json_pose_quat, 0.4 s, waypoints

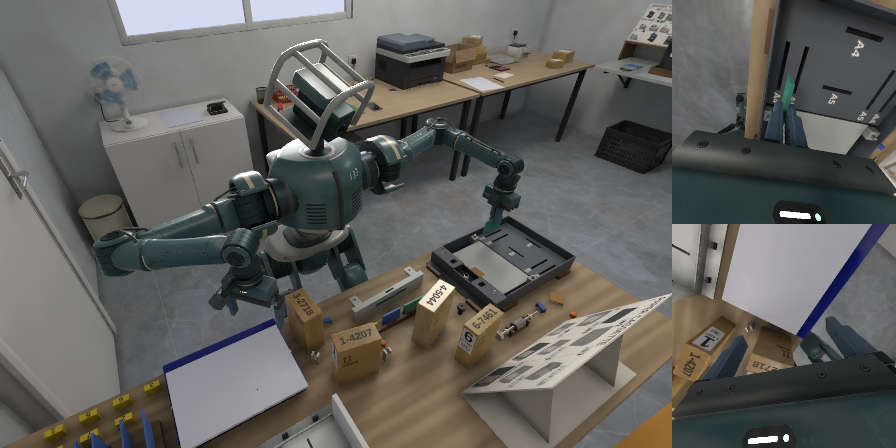R 295 -312 987, 0 0 -100, -76 -65 0, 110. L 246 563 890, 0 0 -100, 100 0 0, 5. Base. Camera 871 -421 1673, -69 39 -61, 50 86 -2
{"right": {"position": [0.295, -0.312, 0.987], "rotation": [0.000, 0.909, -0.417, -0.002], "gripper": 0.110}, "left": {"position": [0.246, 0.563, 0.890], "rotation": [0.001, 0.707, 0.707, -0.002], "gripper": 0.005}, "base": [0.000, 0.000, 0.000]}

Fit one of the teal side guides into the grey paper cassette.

{"right": {"position": [0.296, -0.312, 0.987]}, "left": {"position": [0.235, 0.603, 0.863], "rotation": [-0.002, 0.708, 0.706, 0.001], "gripper": 0.000}}
